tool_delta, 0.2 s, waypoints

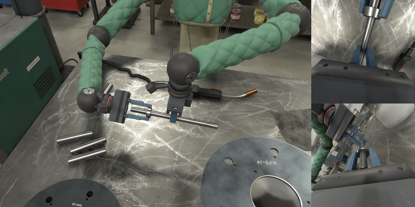R -36 611 528, 97 7 -22, -21 60 -77, 35. L 56 611 507, -7 100 2, 22 0 98, 17. Camera 773, -1 73 68, 100 1 0

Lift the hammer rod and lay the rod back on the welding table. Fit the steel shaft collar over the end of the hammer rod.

R500499503500500500490 L500500498500500500483
